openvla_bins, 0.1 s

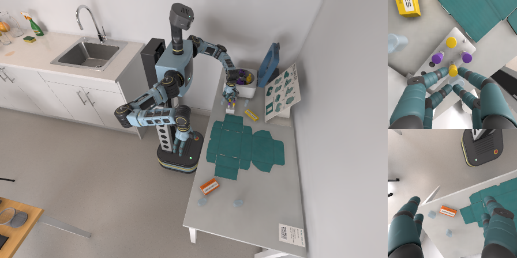R -46 75 984, 1 61 79, 56 -65 50, 112, tips 19 -66 131, 19 66 131, -19 66 131, -19 -66 131. L 270 -239 1462, 1 61 79, -87 39 -29, 15, tips 19 16 131, 19 -14 131, -19 -8 131, -19 8 131. Base. Camera 1094, -1 -61 -79

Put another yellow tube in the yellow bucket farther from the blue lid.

128 128 128 128 128 128 255 128 128 128 128 128 128 128 128 128 128 128 128 128 128 128 128 128 128 28 128 126 128 128 130 127 128 129 127 128 127 127 128 128 128
